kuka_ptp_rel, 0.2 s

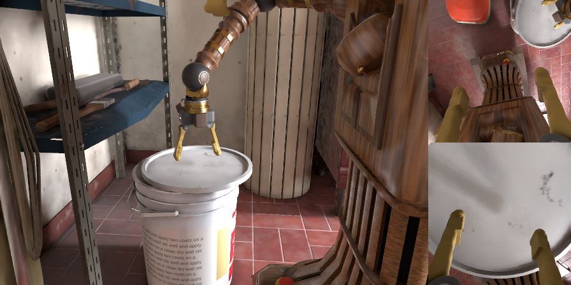R joints 105 46 36 99 -85 -46 -69, 439 -321 410, 0 0 -100, -91 -43 0, 100. L joints 122 4 88 90 121 91 -94, 359 -63 767, 0 0 -100, 0 -100 0, 100. Torso joints 24. Camera 307 525 729, 10 -94 -32, -99 -10 0

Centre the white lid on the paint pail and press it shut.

; hold
